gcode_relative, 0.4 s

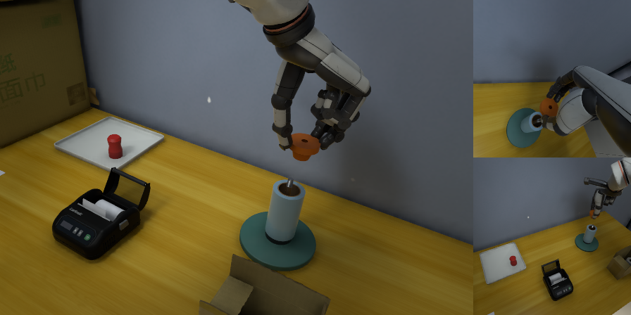R 719 5 980, 0 1 -100, 93 -35 -1, 45, tips 22 35 176, 33 101 178, 9 102 177, -14 60 79, -31 59 73. Camera 260 -281 1262, 61 58 -54, 73 -68 10

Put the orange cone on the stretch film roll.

G91 G1 X0.9 Y-14.4 Z-8.7 A0.0 B0.0 C0.4 S30.5
